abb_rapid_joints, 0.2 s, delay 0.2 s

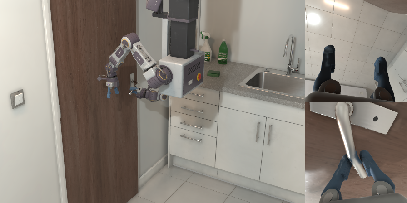R joints 62 24 33 71 -82 60 -45, 504 -216 983, 100 -6 -1, -4 -52 -85, 14. L joints 141 -2 13 105 8 -36 7, 404 155 1104, 0 0 -100, 0 -100 0, 72. Torso joints 628. Base. Camera -1165 2249 2184, 48 -78 -40, -85 -52 0
T_ROB_R: MoveAbsJ [62.2,23.6,33.2,70.5,-81.7,59.7,-44.6], vmax, fine, tool0;
T_ROB_R: g_MoveTo 14.0;
T_ROB_L: MoveAbsJ [140.7,-2.2,13.0,104.8,8.0,-36.1,6.8], vmax, fine, tool0;
T_ROB_L: g_MoveTo 72.0;
Set_torso [628.2];
Set_base [0.0,0.0,0.0];

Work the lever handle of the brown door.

T_ROB_R: MoveAbsJ [43.3,32.0,68.4,82.2,-83.6,39.8,-62.6], vmax, fine, tool0;
T_ROB_R: g_MoveTo 8.0;
T_ROB_L: MoveAbsJ [141.0,-2.2,13.0,105.0,8.1,-36.1,6.7], vmax, fine, tool0;
Set_torso [627.3];
Set_base [0.1,0.0,0.0];
